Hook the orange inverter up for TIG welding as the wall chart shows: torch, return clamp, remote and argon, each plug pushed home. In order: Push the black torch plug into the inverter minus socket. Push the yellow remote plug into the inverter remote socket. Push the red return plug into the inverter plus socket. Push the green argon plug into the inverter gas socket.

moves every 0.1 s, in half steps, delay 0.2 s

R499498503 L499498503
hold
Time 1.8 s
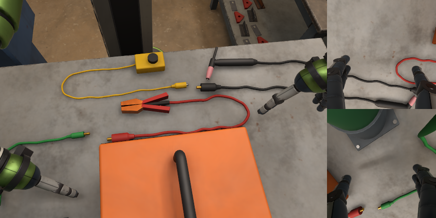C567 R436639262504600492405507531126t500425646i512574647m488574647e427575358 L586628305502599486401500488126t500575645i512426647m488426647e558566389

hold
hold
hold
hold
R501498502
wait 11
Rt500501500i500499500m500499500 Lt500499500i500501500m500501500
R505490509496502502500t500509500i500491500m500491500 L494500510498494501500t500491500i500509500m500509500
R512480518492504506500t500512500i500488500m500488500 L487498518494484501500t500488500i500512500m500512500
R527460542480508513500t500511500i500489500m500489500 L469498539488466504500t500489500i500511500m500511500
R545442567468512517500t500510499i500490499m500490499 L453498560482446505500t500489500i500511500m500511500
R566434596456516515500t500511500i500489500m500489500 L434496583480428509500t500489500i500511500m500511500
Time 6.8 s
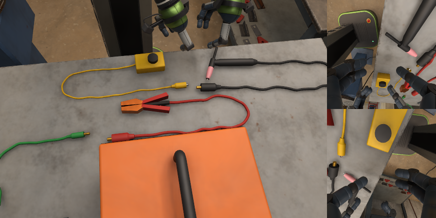C567 R515635362516598510444500583052t500465632i512534634m488534634e414578394 L538634366465593492522500402058t500538637i512463638m488463638e516573465

B511508482
R502500499 B523515464
B534521448
B541525439
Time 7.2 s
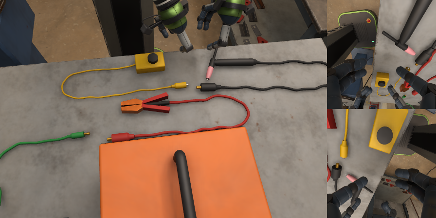C567 R515635358517598509448501586052t500465632i512534634m488534634e416578394 L538634361465594493517499401058t500538637i512463638m488463638e522573460

B542526436
B538524441
B530519453
B518512471
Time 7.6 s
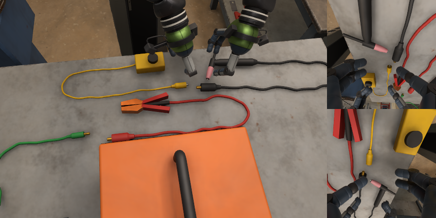C567 R519635340517598507462500593052t500465632i512534634m488534634e425578393 L543635340464593499501500400058t500538637i512463638m488463638e538573444

hold
R492496511499500498500
hold
hold
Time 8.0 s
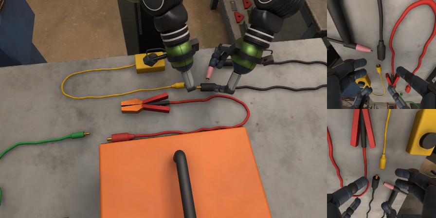C567 R518635333518598506469500595052t500465632i512534634m488534634e429578392 L542634332464593502494500400058t500538637i512463638m488463638e548573433

hold
hold
hold
hold
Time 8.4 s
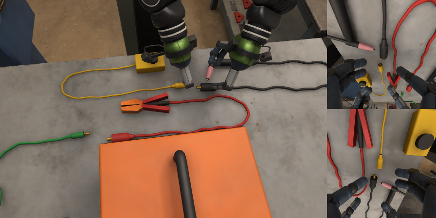C567 R519635334518598506469500595052t500465632i512534634m488534634e429578392 L542634332464593502494500400058t500538637i512463638m488463638e548573433

hold
R496522505500510500500t500503497i500498497m500498497 L496520505t500498497i500502497m500502497
R495548503500520500500t500505497i500495497m500495497 L495542503t500495493i500504493m500504493
R496574500500526500500 L495564498500498500500i500504493m500504493
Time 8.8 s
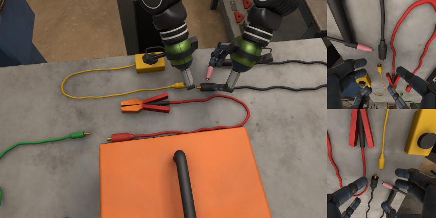C567 R518636334518598506470500595051t500465632i512533633m488533633e430578392 L542635332464593502494500400058t500538637i512463638m488463638e548573433

R496580500500526500500t500504499i500496499m500496499 L495570498t500496495i500504495m500504495
R496574502500520500500t500505500i500495500m500495500 L496568497t500496498i500505498m500505498
R496562502t500505500i500495500m500495500 L498558501t500496499
R498542501t500505500i500495500m500495500 L499546503t500496500i500505500m500505500
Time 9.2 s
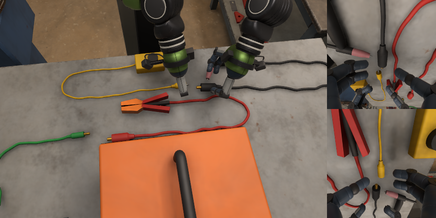C567 R518648334519598504483500599041t500471629i512528631m488528631e430579391 L541645332464593502495500400046t500532630i512469631m488469631e549574431

R498526501t500505500i500495500m500495500 L499534503t500494500i500505500m500505500
Rt500505500i500495500m500495500 L498522501i500505500m500505500
Rt500505500i500495500m500495500 L498514501t500494500i500505500m500505500
Rt500505500i500495500m500495500 Lt500494500i500505500m500505500
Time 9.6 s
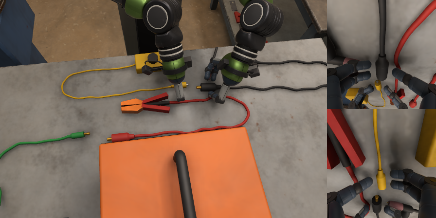C567 R518653334519598503485500599028t500477629i512522631m488522631e431579390 L541652332464593502495500400035t500526630i512475631m488475631e549574429

Rt500505500i500495500m500495500 Lt500494500i500505500m500505500
Rt500505500i500495500m500495500 Lt500494500i500505500m500505500
Rt500505500i500495500m500495500 Lt500494500i500505500m500505500
Rt500505500i500495500m500495500 Lt500500499i500499500m500505500
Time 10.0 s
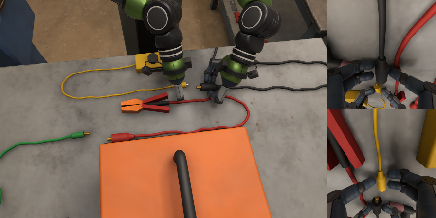C567 R518654334519598503485500599017t500483629i512517631m488517631e431579390 L541653332464593502495500400023t500520630i512480631m488480631e549574429

R501500502t500501500i500495500m500499500 Lt500498499i500501500m500501500
Rt500503498i500498499m500497499 Lt500491494i500507497m500505497
Rt500511492i500493495m500492495 Lt500483490i500513494m500510494
R498494501499502498500t500515490i500490494m500489494 L500492500498500501500t500479486i500516492m500515492
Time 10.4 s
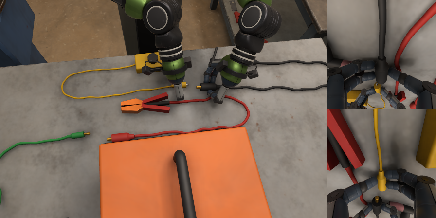C567 R518654334519598503485500599012t500484630i512513631m488514631e431579390 L541653332464593502495500400021t500519630i512480631m488482631e549574429

R497478499i500490494 L497478499494498501500t500481487
R484454495490504494500t500512493i500489494m500489494 L494456497480494504500t500482488m500515492
R462428489480506488500t500511494 L485434490456488508500t500483489i500517491
R432414480472514486500 L481424485439484505500
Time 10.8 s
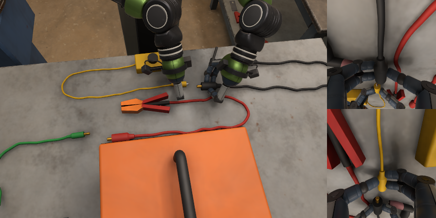C567 R517651333520598502486501599009t500488627i512514631m488514631e430579391 L540650331464593498496496400018t500516628i512481631m488482630e549574431

R404410470466524484500t500512493i500488493m500488493 L477424478431482498500
R384418462468532488500t500513492i500487492m500486492 L476434477435482489500
R373430457472538490500t500515491i500485491m500485491 L476446472442482486500
R366440454477542494500t500516490i500484490m500484490 L473456467451482485500
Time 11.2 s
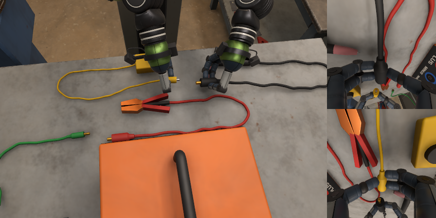C567 R504637328527595483498518598009t500488627i512514631m488514631e417574400 L537638327465586464504463407018t500516628i512481631m488482630e551567444

R365448452481546499500 L473468462459478490500
R363452451488548502500 L470476457470468500500
R361456452491552505500 L470482453483454516500
R364458455494552506500 L468488449499442532500
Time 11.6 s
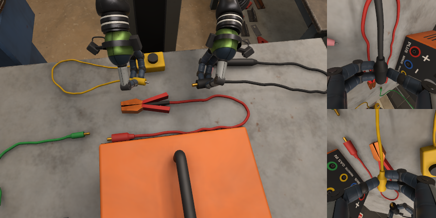C567 R486629322525592469518527594009t500488627i512514631m488514631e412570410 L533632322474578442510443419018t500516628i512481631m488482630e564566446

R375462458495548507500t500515491 L465496451513434545500
R397470465497540506500 L463500452527428554500
R422478474498530505500 L460504451535426556500t500483491
R450486484497520504500 L461506453542422557500
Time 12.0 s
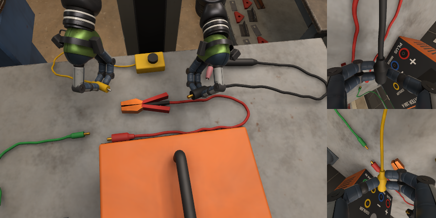C567 R463621313511591460544531584009t500488627i512514631m488514631e420567424 L528630312481573435550450429018t500516628i512481631m488482630e575572429

L459508454545422555500
R489498497 L458512456549420553500
Rt500514492i500484489 L457518457550420550500
L459524458548422547500
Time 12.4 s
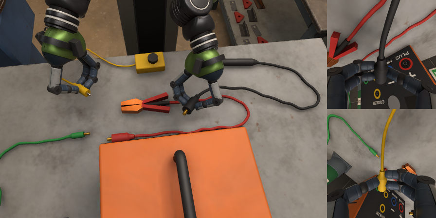C567 R456620311507591459550533580009t500488627i512514631m488514631e423567425 L522632305482582445587487452018t500517629i512481630m488482630e566578414

L463530461542426541500
L471530468534438534500
L481526476524452523500
L488516486515470515500
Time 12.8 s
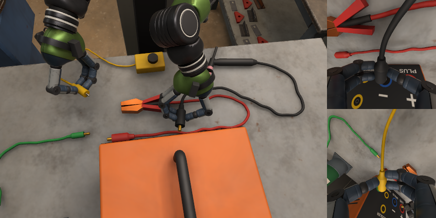C567 R456620311506591458551533580009t500488627i512514631m488514631e423567425 L515637299481589458598517491018t500517629i512481630m488482630e554580397

L494508494508484507500
hold
hold
hold
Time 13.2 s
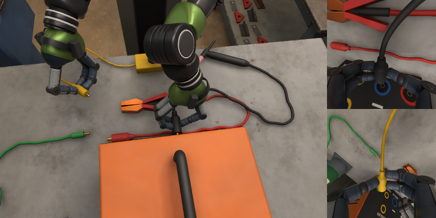C567 R456620311506591458551533580009t500488627i512514631m488514631e423567425 L513640297480590462597524506018t500517629i512481630m488482630e551580392

Rt500514493m500483489
hold
L502498504m500516491
R502498504
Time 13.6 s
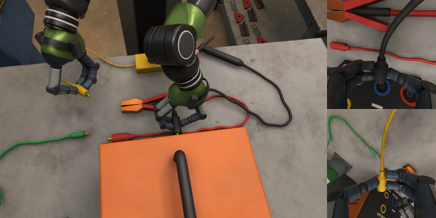C567 R456620311506591458551533580009t500488627i512514631m488514631e423567425 L513640297480590462597524506018t500517629i512481630m488482630e551580392

hold
hold
Rt500514493i500483488 L501498502
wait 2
L505500488498498501500
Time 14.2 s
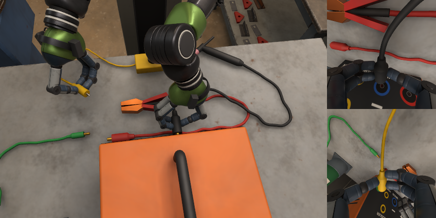C567 R456620311506591458551533580009t500488628i512513631m488514631e423567425 L514640297480590462597524506018t500517629i512481630m488482630e551580392

L507502476498496501500
L507502467
L507502467
L505500472
